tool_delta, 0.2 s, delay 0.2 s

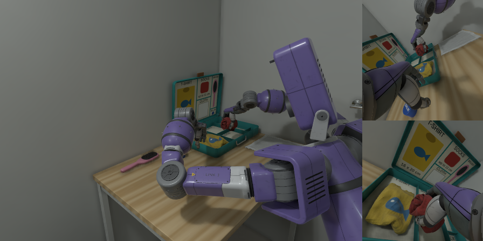R 250 453 1207, -8 98 16, -48 -18 86, 29, tips 15 26 124, 21 69 125, 4 70 125, -12 65 122. L 81 458 993, 7 98 16, -44 17 -88, 39, tips 15 -20 124, 21 -74 125, 4 -74 125, -13 -75 122. Base. Camera 581, -1 33 94, 100 2 0

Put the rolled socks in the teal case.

R500501501500500500501t500500500i500499500m500500500r500500500 L499499501500500500501t500500500i500501500m500500500r500500500 B511498502
